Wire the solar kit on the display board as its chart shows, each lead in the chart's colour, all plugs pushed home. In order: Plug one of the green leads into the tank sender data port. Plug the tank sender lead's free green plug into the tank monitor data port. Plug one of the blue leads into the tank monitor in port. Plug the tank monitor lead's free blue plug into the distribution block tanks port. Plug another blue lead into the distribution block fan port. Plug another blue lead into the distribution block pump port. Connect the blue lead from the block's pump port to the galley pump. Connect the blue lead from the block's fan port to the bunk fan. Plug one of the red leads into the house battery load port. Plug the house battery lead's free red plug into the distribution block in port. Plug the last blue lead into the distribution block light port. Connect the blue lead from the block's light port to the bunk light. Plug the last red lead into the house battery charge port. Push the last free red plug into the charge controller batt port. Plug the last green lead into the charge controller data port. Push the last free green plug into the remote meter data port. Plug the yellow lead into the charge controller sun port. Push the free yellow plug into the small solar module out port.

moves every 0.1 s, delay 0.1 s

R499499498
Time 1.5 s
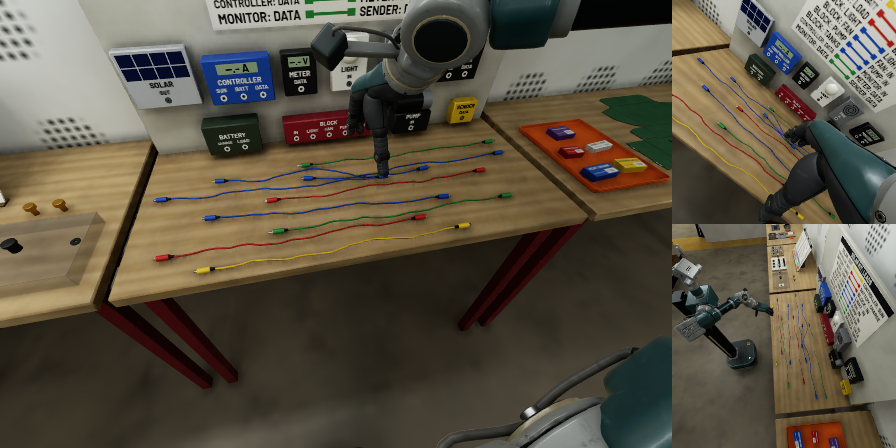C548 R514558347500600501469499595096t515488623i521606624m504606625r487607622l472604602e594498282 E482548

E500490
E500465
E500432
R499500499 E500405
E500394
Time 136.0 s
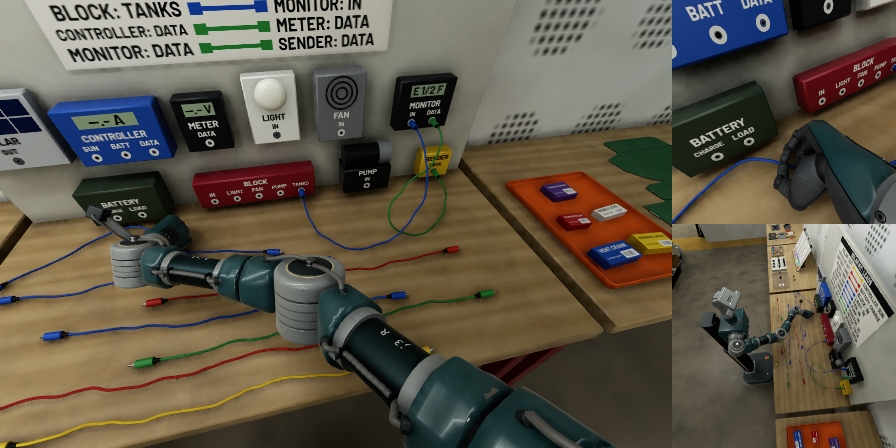C545 R395623367433564537549500587000t518538606i520554607m507544567r490542558l479540553e493584300 E488545

R501508501t500494501i499507501
R504499498t500498499r500500502l499501505
R508488494t500500499l498501505
R515474488500498501500r499500502e528493523
R521463482500495499500l500500501e534482530
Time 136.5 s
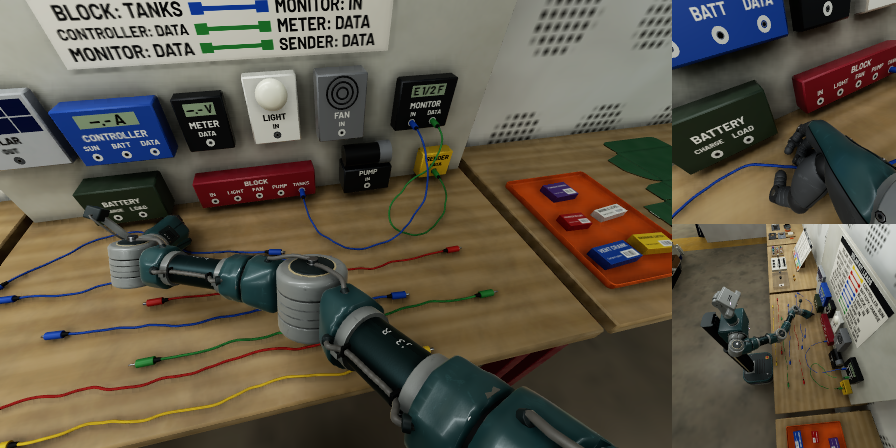C545 R397622365434566537549500587015t518526606i517568608m507544574r490541564l479539561e496585301 E488545

R526461480498492495500r500499501l500500499e537479529
R526463480497489493500e535474526
R526465481496488491500r500499501l501500498e534469523
R527467481496488491500l501500499e531471519
R523473483497489492500e528477514
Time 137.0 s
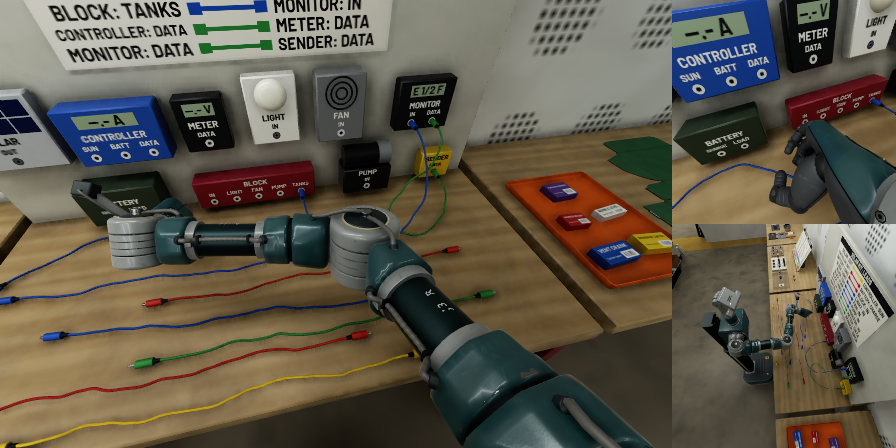C545 R408605356435571527538499593015t517526606i517568608m507544574r490540566l478539561e513573316 E488545

R518481487498491494500
R510490492498495496500
hold
hold
hold
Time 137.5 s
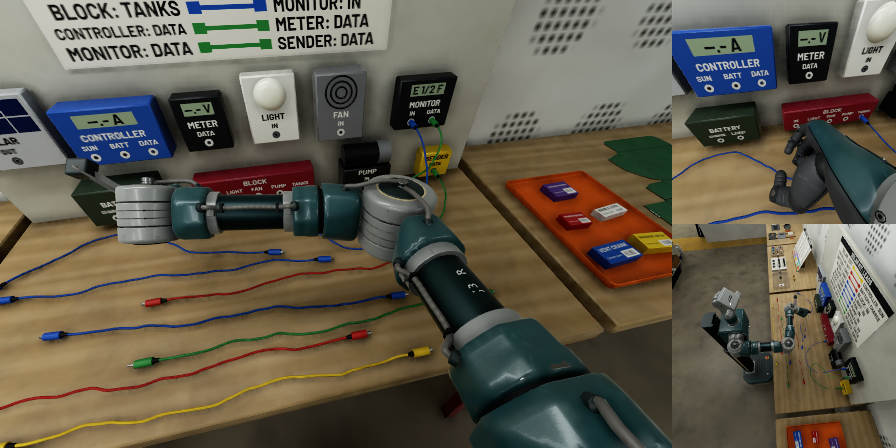C545 R417595350440579515524500597015t517526606i517568608m507544574r490540566l479539560e522565320 E488545

hold
R503484485
R505472473
R504478478
R501492491
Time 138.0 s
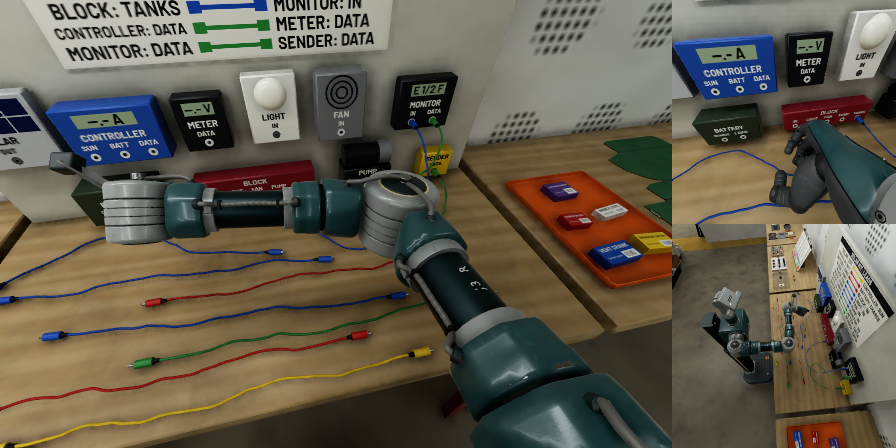C545 R418589344440579515524500597015t517526606i517568608m507544574r490540566l479539560e523563320 E488545

hold
hold
B500501500
B501509500
R500500498 B501523500
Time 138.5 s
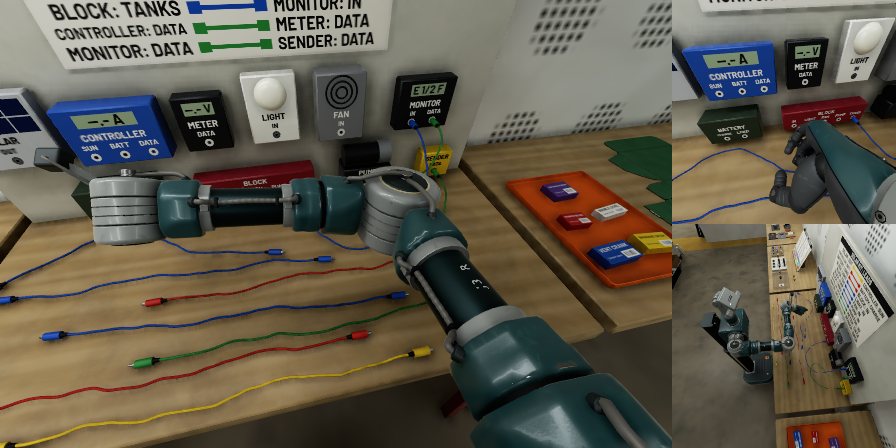C545 R418587342440579515524500597015t517526606i517568608m507544574r490540566l479539560e522562320 E488545

B502538500
B503545500
B503543500
B502532500
B501516500
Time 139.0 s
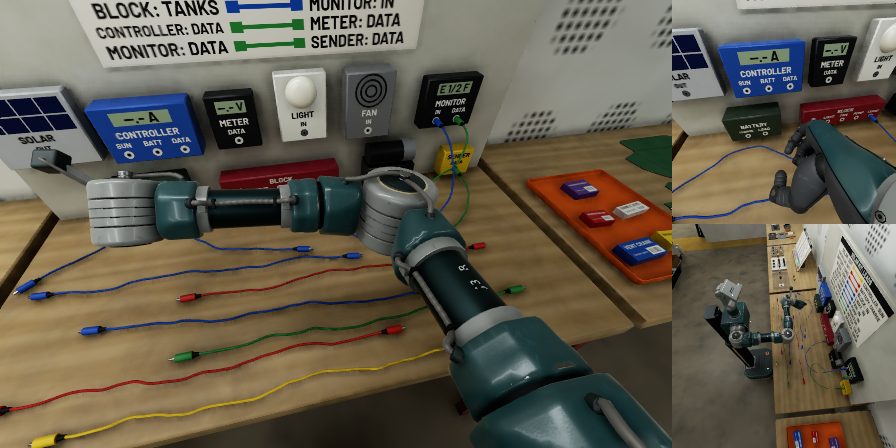C545 R418588342440579515524500597015t517526606i517568608m507544574r490540566l479539560e520563320 E488545

hold
hold
hold
hold
hold
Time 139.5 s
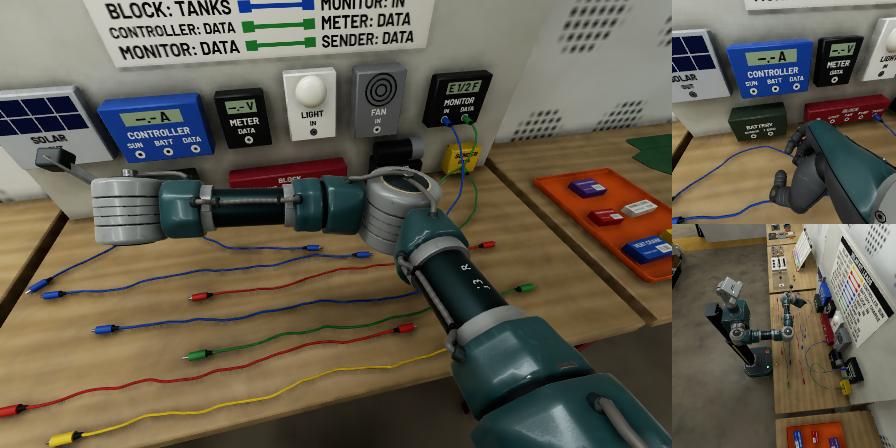C545 R419587342440579515524501597015t517526606i517568608m507544574r490540566l479539560e522563320 E488545

hold
hold
hold
R500501499500500499500
R503507499501499495500
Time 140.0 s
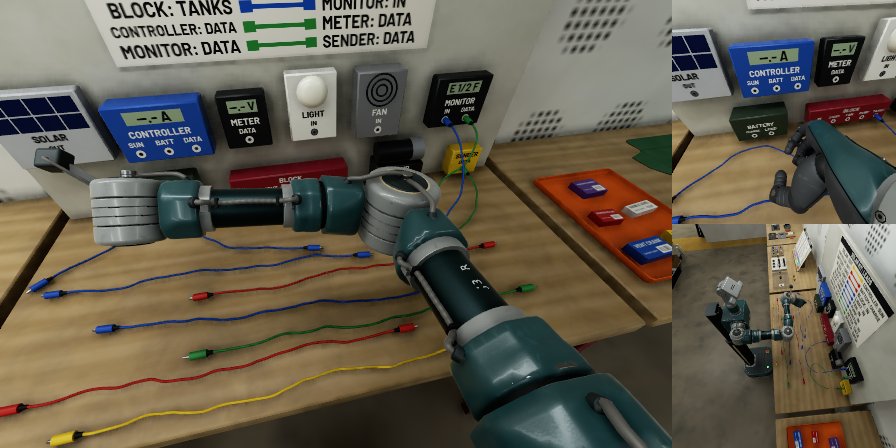C545 R419588342440579515524500597015t517526606i517568608m507544574r490540566l479539560e522563320 E488545

R510518501502497487500e501494501
R521531504502495477500e499490501
R534541508503494466500e499486501
R548546511502493458500e499482501
R560545515500493453500e500479501
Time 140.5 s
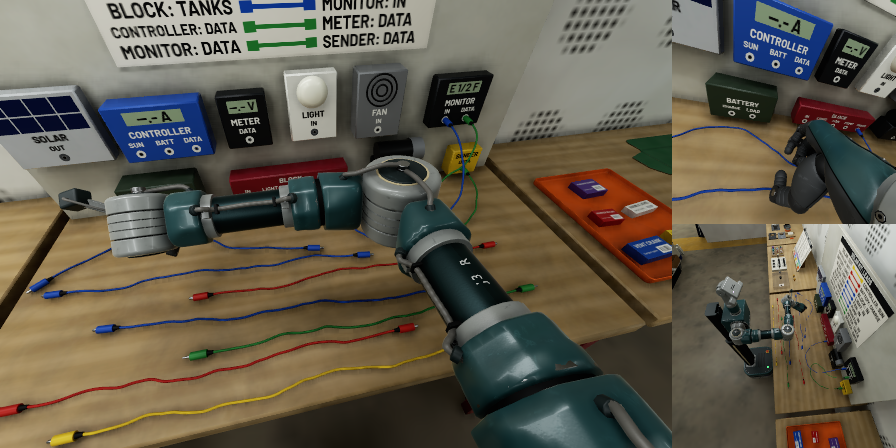C545 R428601344468594514517491598015t517526606i517568608m507544574r490540566l479539560e522559321 E488545

R571537519498495451500
R577525521496496451500
R577513519494498454500
R570502517493501460500
R558496513493502467500e492466496
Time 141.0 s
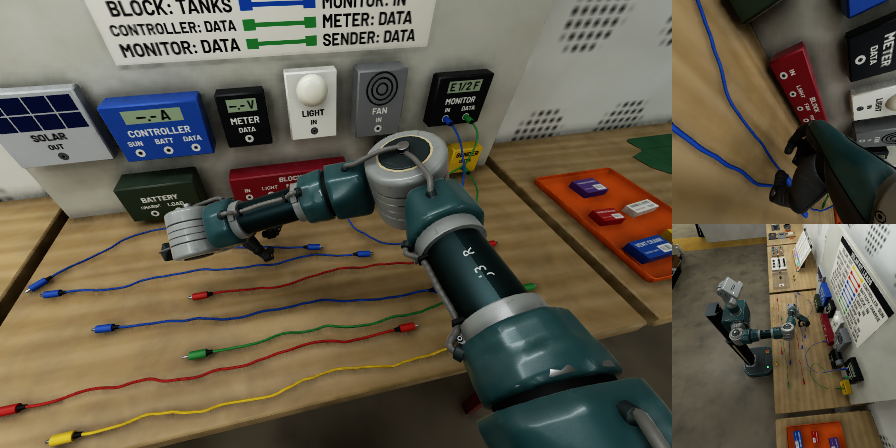C545 R473617355556583509497492600015t517526606i517568608m507544574r490540566l479539560e525551321 E488545

R542494508494503476500e489465495
R523492504497502486500
R508498500498501495500
hold
hold
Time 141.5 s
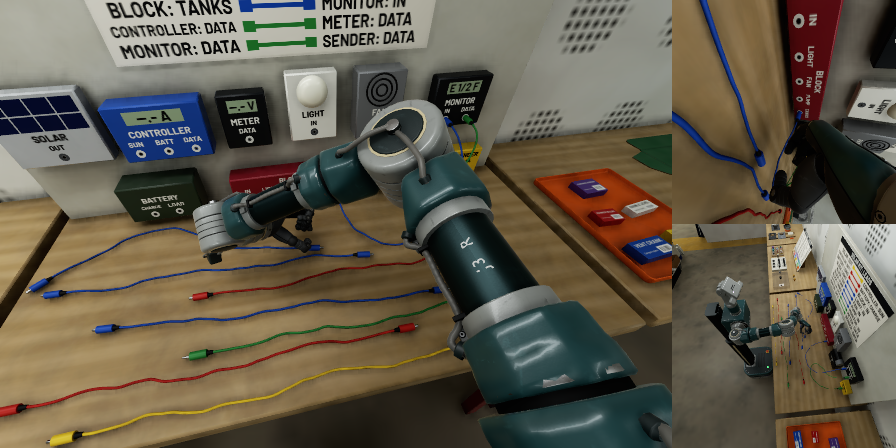C545 R489614358578563500499500600015t517526606i517568608m507544574r490540566l479539560e523542320 E488545

hold
R499499499
R500500499t499497500i499503500
R501504497t499496500
R503510495500501500500
R503516496i500501500
R502520497
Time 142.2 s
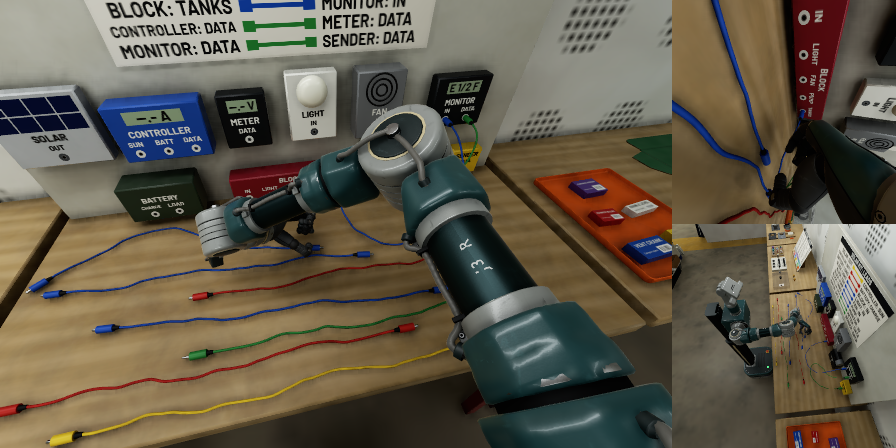C545 R490617357578563500500500600020t517523606i517571608m507544574r490540566l479539560e523543321 E488545

R500518498
R499514498
R499510498
R499506499
hold
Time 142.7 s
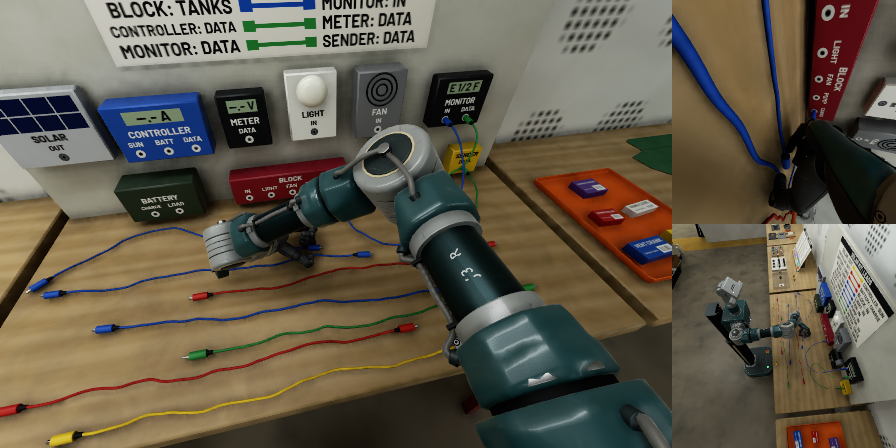C545 R491625357578563500500500600020t516522606i517571608m507544574r490540566l479539560e522549321 E488545

R499502499500500500500
Ri500501500
Rt501500500
Rt501503500i500497500
R499500499t501505500i500495500
R499499499
R500499498i501495500
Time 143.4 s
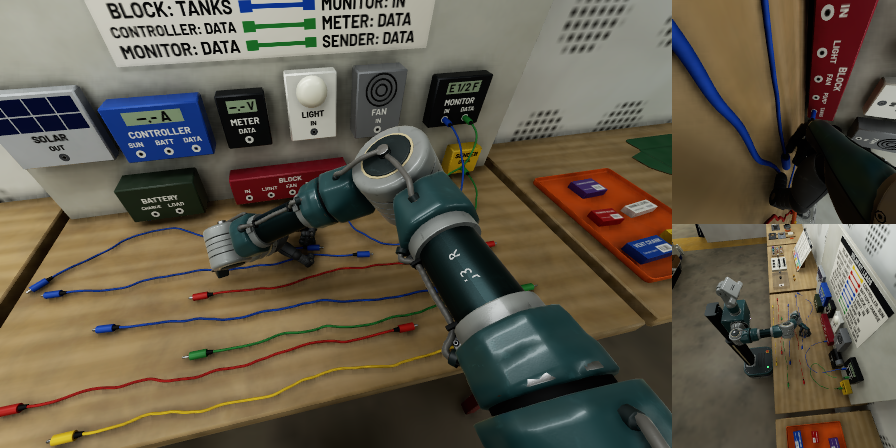C545 R490625357578563500500500600017t516524606i517569608m507544574r490540566l479539560e522550321 E488545

Rt501502500i501495500
Ri501495500
Rt500502500i500495500
Rt500503500i500495500
Rt500504500i500495500
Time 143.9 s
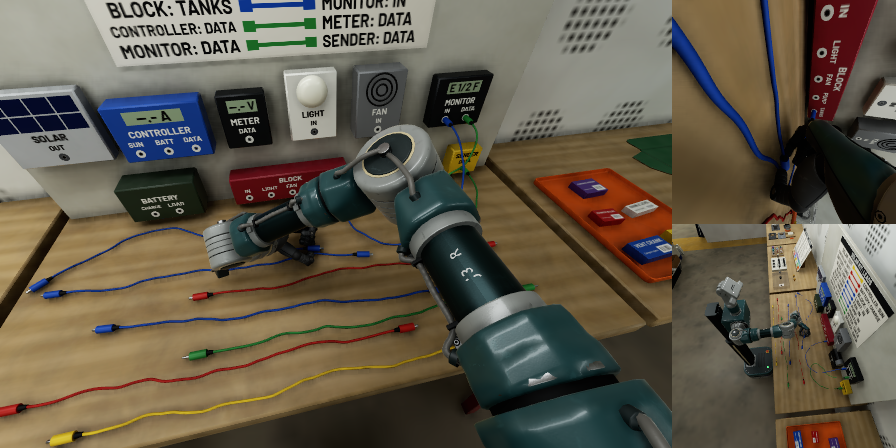C545 R491625357578563500500500600009t517528606i518562608m507544574r490540566l479539560e522549321 E488545

Rt500504500i500495500
R499498499t500504500i500495500
R499489499t500502500i500499500e498490499
R499477499500499500500t501509496i502491495m500500499r500501498l500500498e503484500
R499472498500492500500t502515491i503485490m500500497r500500497l501500497e509477500
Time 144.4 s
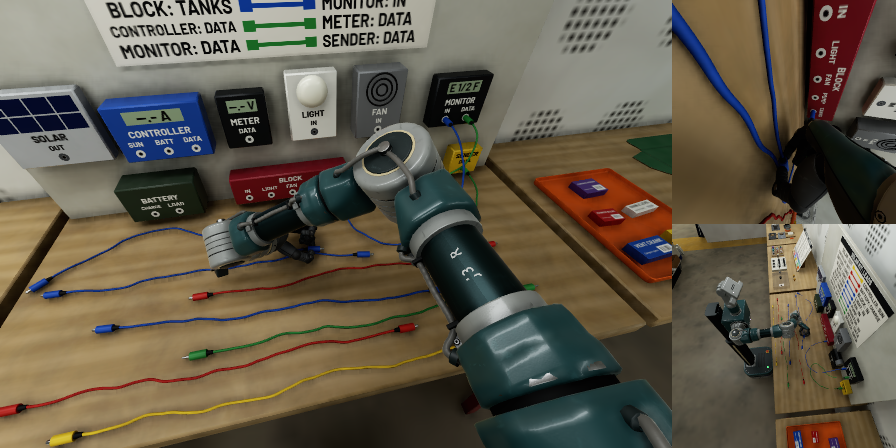C545 R490624357578563500500500600004t517532607i518557609m507544574r490540566l479539560e522548321 E488545

R500474497500486500500t502512494i503488493r500500497e514475500
R500477496500483500500i502487493m500500497r500500497l501501497
R498477497499481500500m500500497r500500497
R498478497499481500500m500500497r500500497l500500498
R498478498499482501500i500487491m500500497r500500497l500500498e525484499
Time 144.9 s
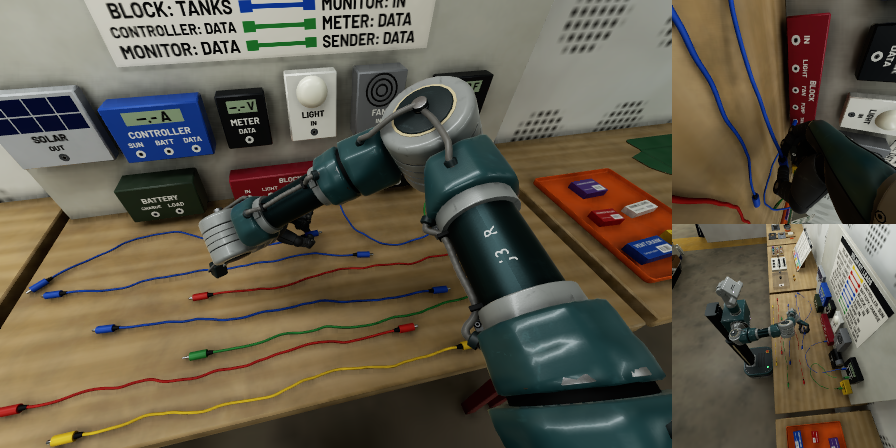C545 R490610357575563519476501597002t517534606i522557609m507544570r490540561l479540556e530535321 E488545

R498478498499482501500e530492500
R497478498500481501500t502512493m500500497r500501497l500501498e529490498
R496478499500481500500e524484495
R495478500499482500500i503488492m500500497l500501498
R494480503499482501500
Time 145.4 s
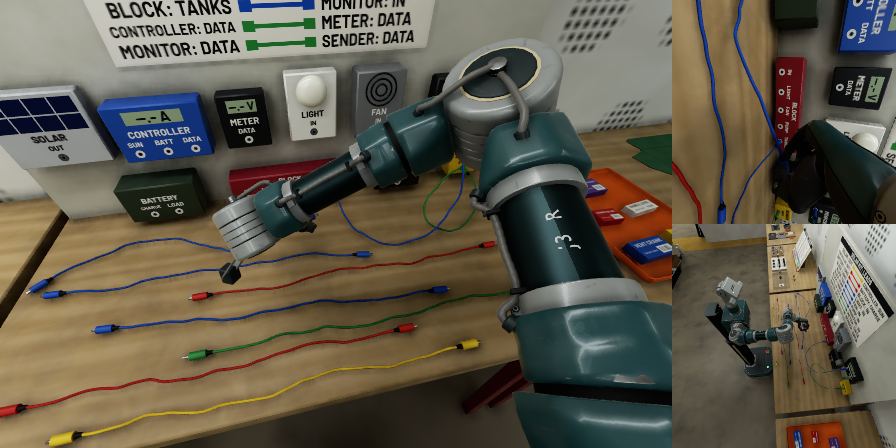C545 R488598357564564543444501583002t518533607i518557609m507544565r490541557l478541553e544527319 E488545

R493483505499481501500t501513492i503486491m500501498r500501499l500501499
R491490509500481501500
R490496513500482501500t501516490i504484489r500502499
R491504515499482501500t501518489i504482488e518504498
R493508516499481501500t502521487i505480486
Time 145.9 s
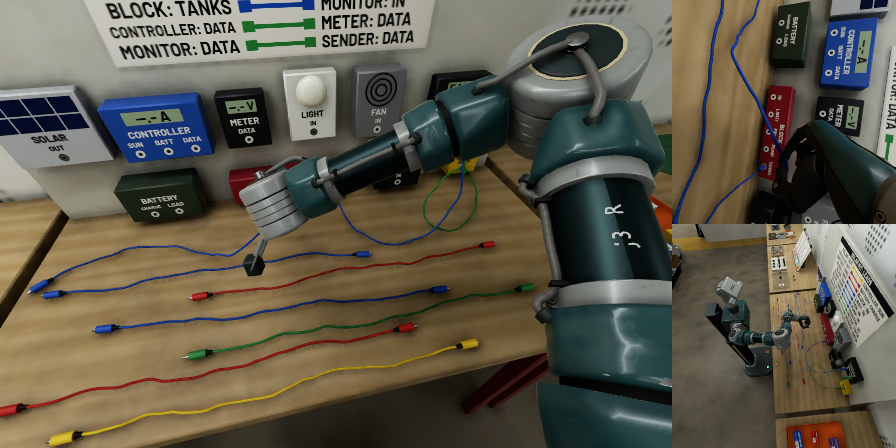C545 R483591362546565561419501559003t518533607i518557609m507545563r490542556l478542551e556523317 E488545

R495511516500481501500t502523485i505478484
R496512515500481501500t502525483i506476481
R496512515499481501500
R496513515499481501500
R497513516499481501500
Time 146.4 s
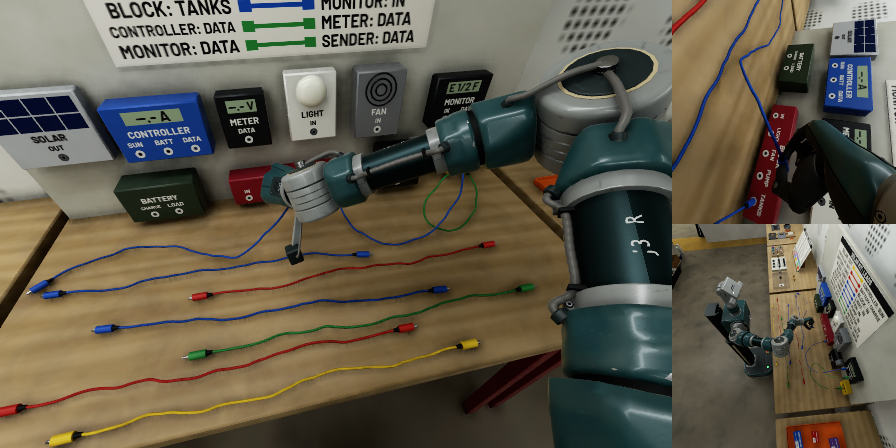C545 R480597372522566572404501528003t518533607i518557609m507545562r490543556l478542551e565528316 E488545

R497513516499481501500e505505500
R497513516500481501500
R497512516500482501500
R497513517499483501500
R496512519499485501500t501523484i505478483
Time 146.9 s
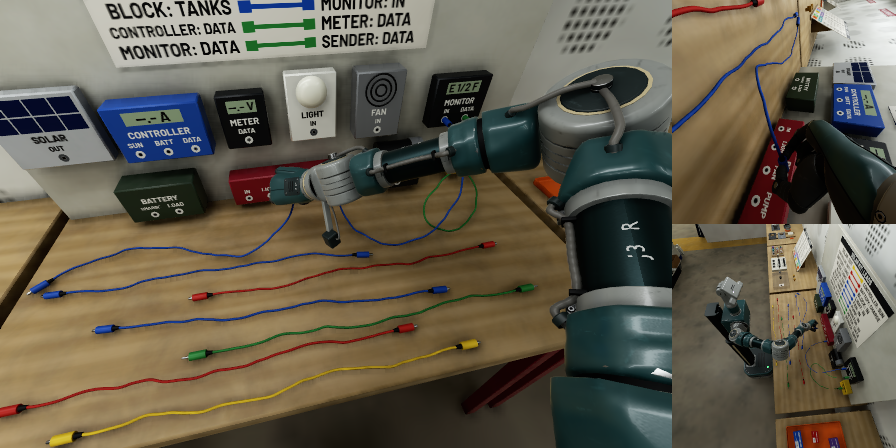C545 R477604381496567574400501494003t518533607i518557609m507545562r490543556l478542551e567531316 E488545

R496511516500491500500t500519487i504481486m500501499r499501499l500500499
R497509512500497500500t500515491i503485490m500501498r499501498l500501498
R498505507t500512493i502487492m500500499r500501499l500500499
R499502503
Rm500500501r500500501
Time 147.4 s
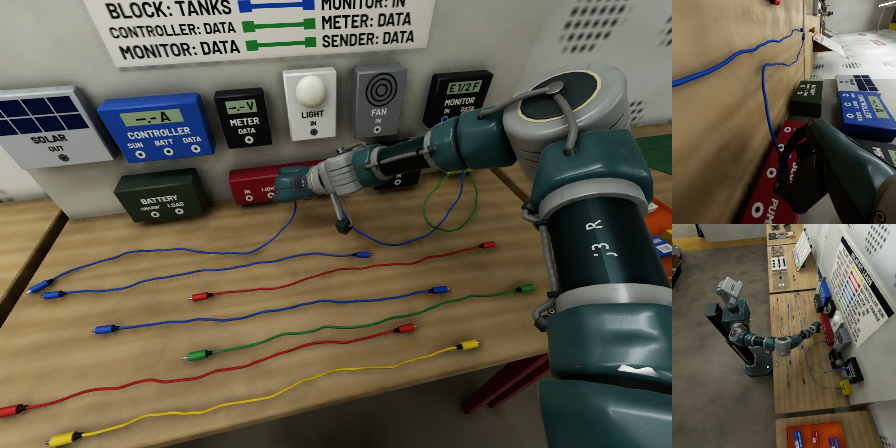C545 R476610389485567573402500480003t517534607i521557609m507546561r490544554l478542550e561532318 E488545

hold
hold
Rt504510495l501500501
hold
R499501500
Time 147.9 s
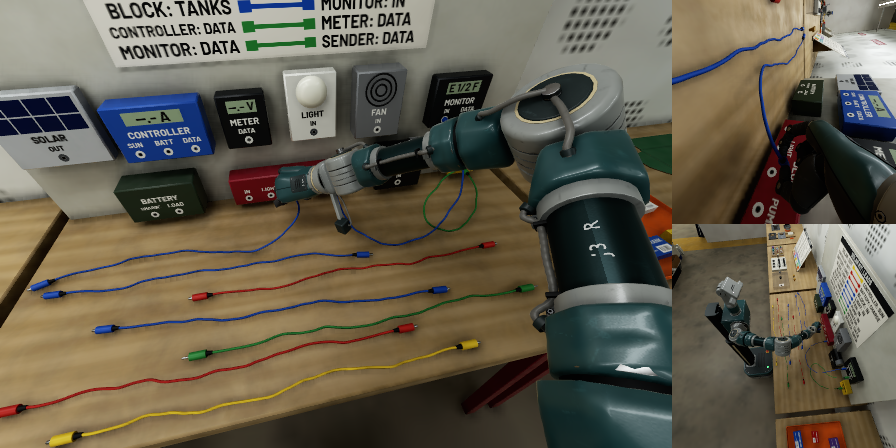C545 R475610389485567573402500480000t514535605i525556609m507546562r490544555l478542550e561533318 E488545

R500510503501505500500
R500518506501510500500t505510495
R500518508500509500500t506511495i497487491
R497510509501505500500t505510495i496488491
R496503505t505510495
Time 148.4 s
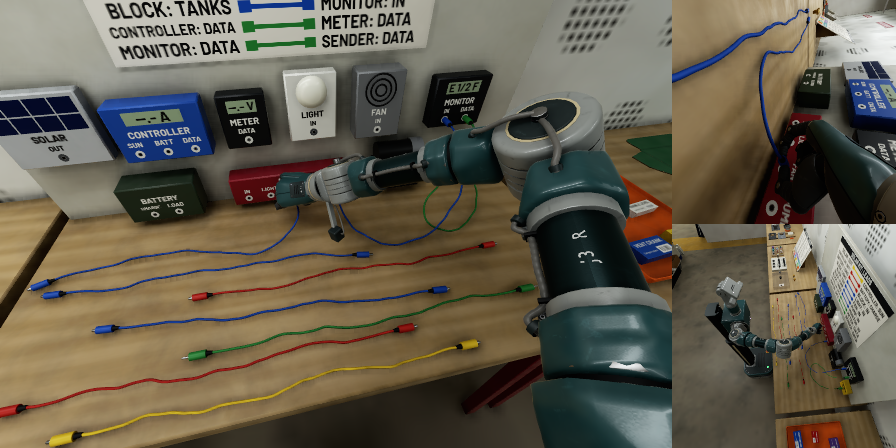C545 R476616392493567574401500490001t516535606i522557609m507546562r490544556l478542551e561540320 E488545

R498501501i501487491
R499500500500500500500i500487492
R500500499
hold
hold
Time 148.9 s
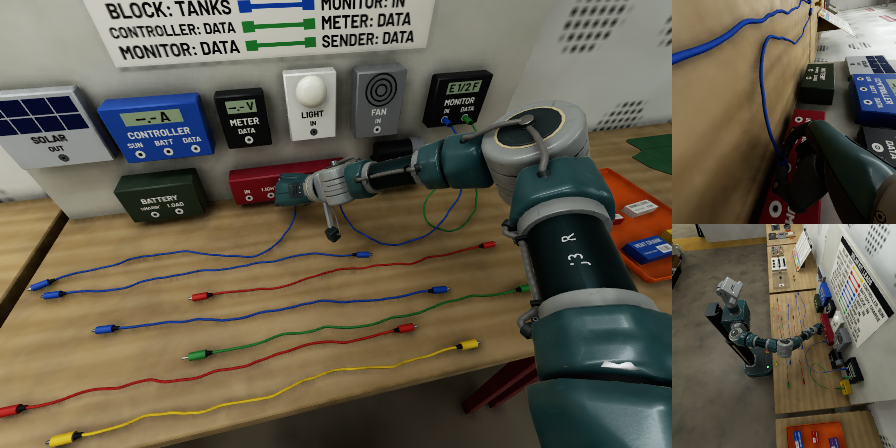C545 R475617394494567574400500491003t519533607i521557609m507546562r490544556l478542551e560542320 E488545

hold
hold
R497500499499495500500
R495501499499491500500
R495500499
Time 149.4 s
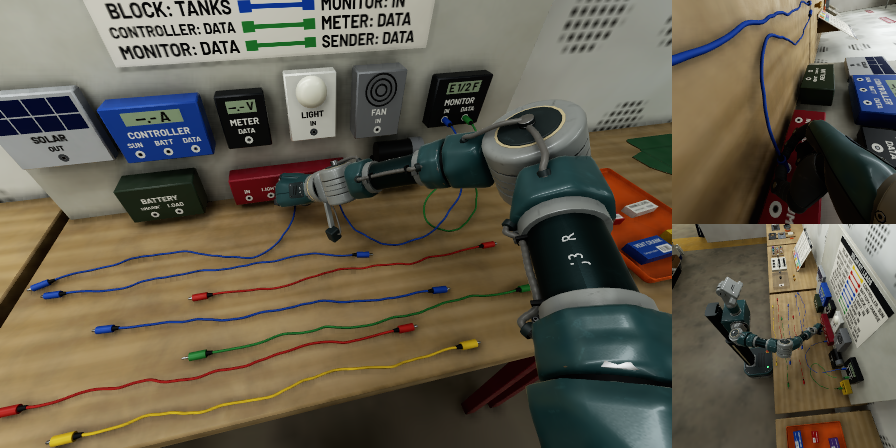C545 R475617394492567574401500489003t520533607i520557609m507546562r490544556l478542551e559541321 E488545

R497501498
hold
Rt500512493i501488493
hold
hold
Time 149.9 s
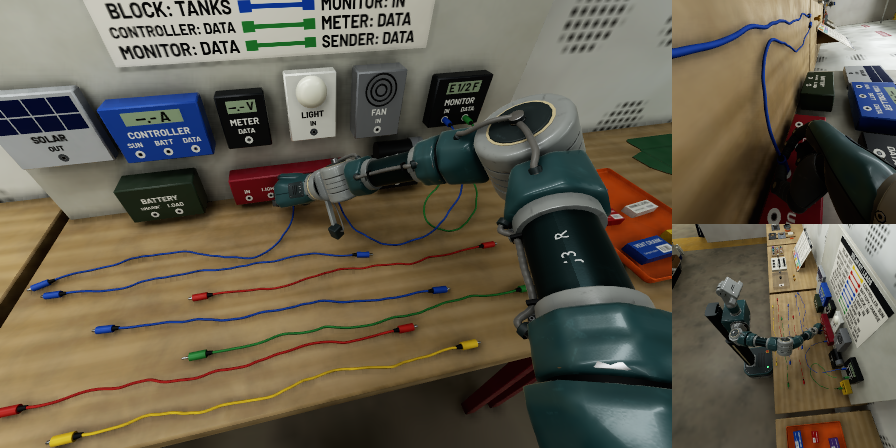C545 R474618394488567573401500484003t519533607i521557609m507546562r490544556l478542551e557541321 E488545

hold
hold
hold
hold
R500499501t503511494i498487491
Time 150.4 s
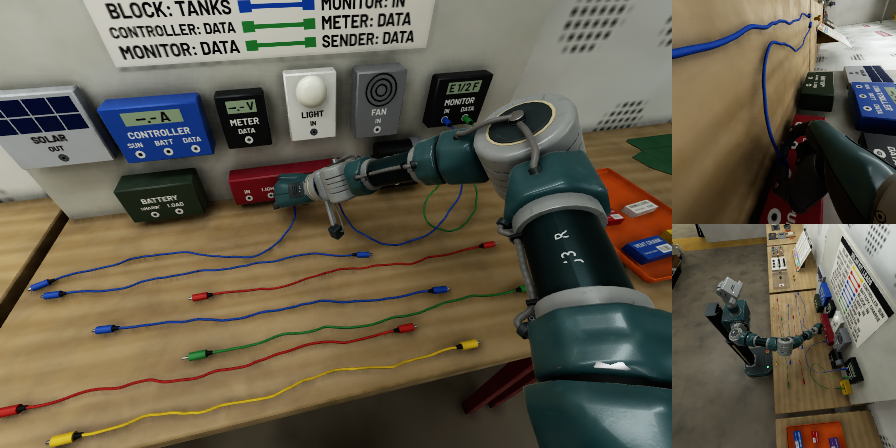C545 R474618394488567573401500484002t517534606i523557609m507546562r490544556l478542551e557541321 E488545

R500499503
R498500504
R497500504
R498500503i501487492
R499498502
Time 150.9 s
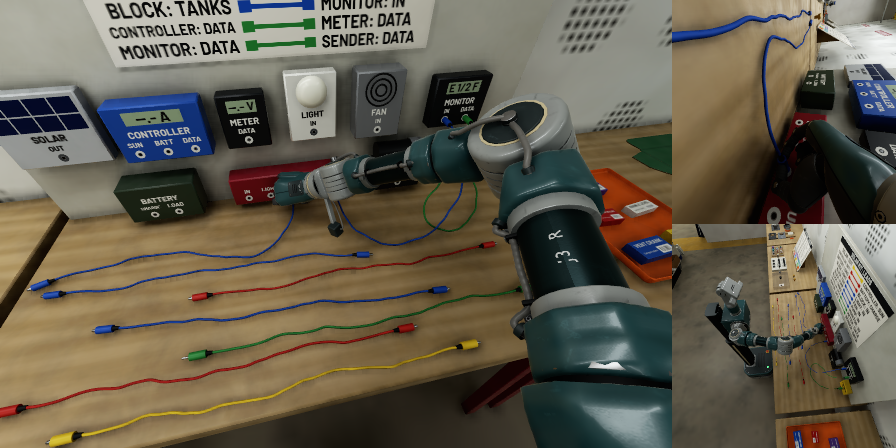C545 R473618396488567573401500483003t519533607i520557609m507546562r490544556l478542551e555541321 E488545

R501496502t501515492i502485491
R502494502t501517490i503483489
Rt501520488i504482487
R501498502t501522486i505480485
Rt501524484i505478483
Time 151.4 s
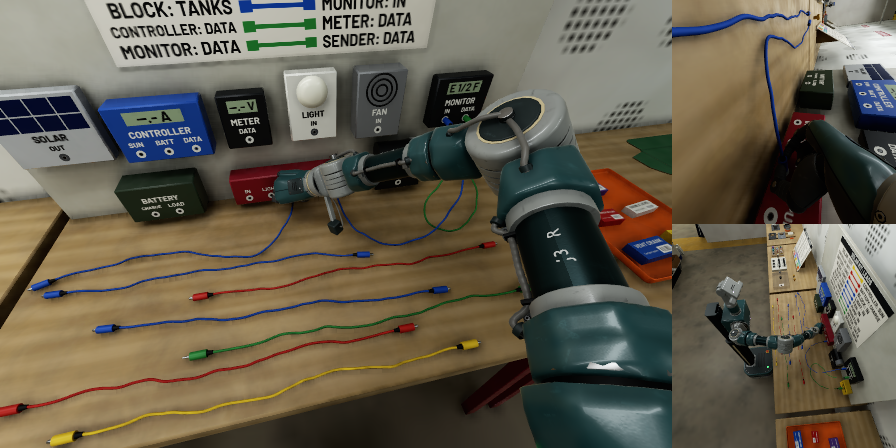C545 R473617396488568573401500483003t520533607i518557609m507546562r490544556l478542551e555539321 E488545

Rt501525483i506477482
hold
hold
R502498503
R502498505
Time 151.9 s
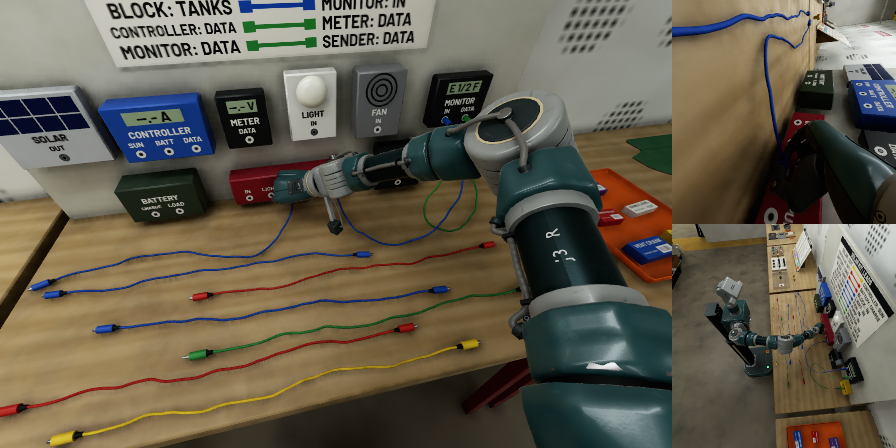C545 R473617397487568573401500483003t521533607i518557609m507546562r490544556l478542551e554540321 E488545

R502498507
R502498508
R502498509
R502498510
R502498510
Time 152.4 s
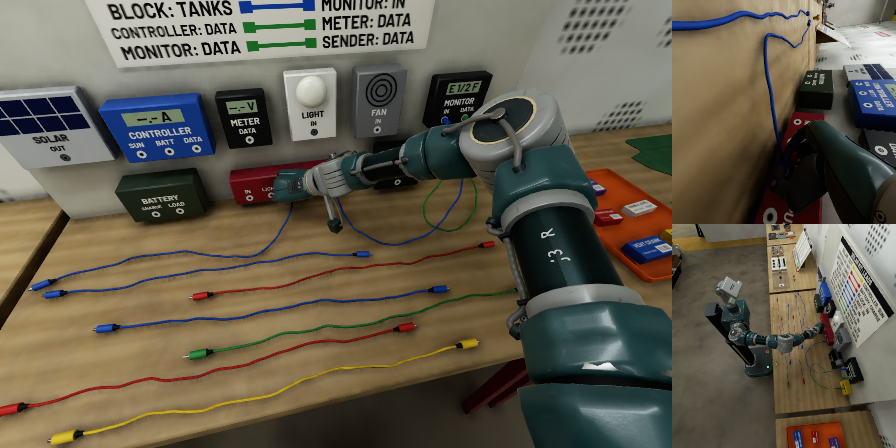C545 R473617398487568572402500483003t522533607i518557608m507546562r490544556l478542551e553540322 E488545

R502498510t497524483
R502498510
R502499510
R502499510
R502498510501501499500
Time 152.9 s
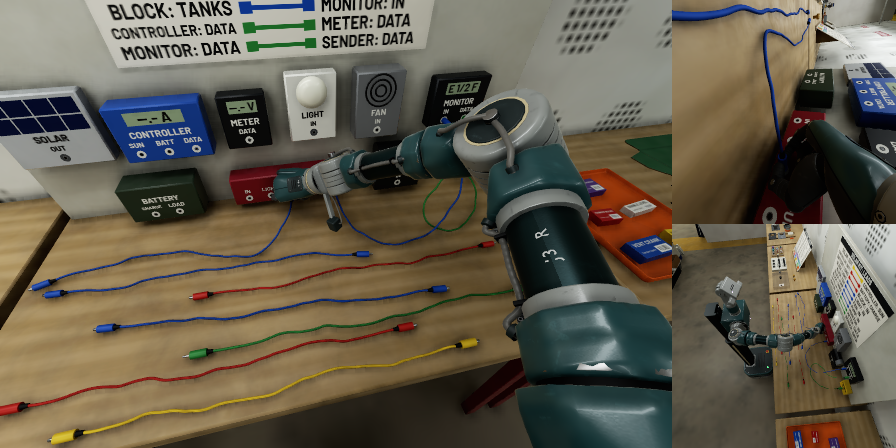C545 R472617399487568572402500482002t524534606i518557608m507546562r490544556l478542551e551540323 E488545

R502498511
hold
hold
hold
R503498508
R503498506
